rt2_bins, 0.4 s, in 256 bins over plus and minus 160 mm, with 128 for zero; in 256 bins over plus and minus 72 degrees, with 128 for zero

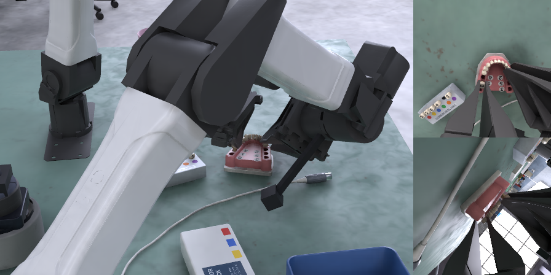R 363 151 890, -32 87 -39, -76 1 65, 17. L 311 148 901, 4 11 -99, 85 -53 -3, 8. Camera 195 -675 1359, 8 87 -48, 99 -11 -3

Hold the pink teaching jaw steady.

0 128 128 128 128 128 128 202 128 128 126 128 128 128 255
